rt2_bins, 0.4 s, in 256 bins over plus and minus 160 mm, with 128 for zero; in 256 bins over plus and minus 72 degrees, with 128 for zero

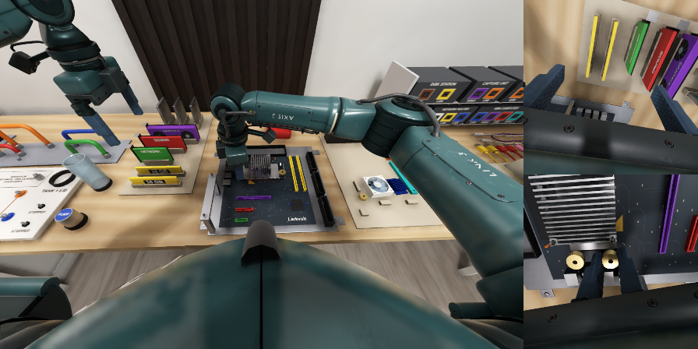R 435 64 45, 0 0 -100, -98 -20 0, 18. L 460 318 192, 0 0 -100, 100 3 0, 110. Base. Head 0 50. Camera 106 0 427, 64 0 -77, 0 -100 0

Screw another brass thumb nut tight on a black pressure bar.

0 128 128 128 128 127 123 226 128 128 128 128 128 128 0 128 128 128 128 128
